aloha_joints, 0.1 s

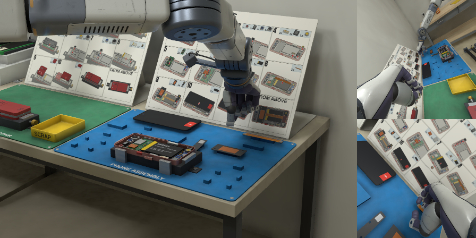R joints 88 62 -119 68 101 -27 2, 625 -500 42, -4 1 -100, 100 3 -4, 8, tips 17 30 107, 18 64 108, 7 44 74, -10 40 66, -21 39 60. L joints 79 8 -47 41 -86 86 121, 676 9 266, -5 -20 -98, -3 98 -20, 0, tips 14 -39 123, 21 -48 125, 4 -49 124, -12 -51 122, -28 -53 110. Torso joints 726. Base. Camera -652 -806 561, 88 31 -36, 32 -95 -1
[1.384, 0.135, -0.816, 0.715, -1.493, 1.505, 2.105, 0.00, 0.014, -0.039, 0.123, 0.021, -0.048, 0.125, 0.004, -0.049, 0.124, -0.012, -0.051, 0.122, -0.028, -0.053, 0.110, 1.542, 1.080, -2.076, 1.183, 1.769, -0.474, 0.037, 0.09, 0.017, 0.030, 0.107, 0.018, 0.064, 0.108, 0.007, 0.044, 0.074, -0.010, 0.040, 0.066, -0.021, 0.039, 0.060, 0.726, 0.000, 0.000, 0.000]

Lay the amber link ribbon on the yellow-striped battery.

[1.386, 0.134, -0.815, 0.713, -1.492, 1.506, 2.106, 0.00, 0.014, -0.042, 0.122, 0.021, -0.051, 0.125, 0.004, -0.049, 0.124, -0.012, -0.051, 0.122, -0.028, -0.052, 0.110, 1.529, 0.990, -2.120, 1.066, 1.639, -0.473, 0.335, 0.08, 0.017, 0.030, 0.107, 0.017, 0.063, 0.108, 0.007, 0.044, 0.073, -0.010, 0.040, 0.065, -0.021, 0.039, 0.060, 0.725, 0.000, 0.000, 0.000]
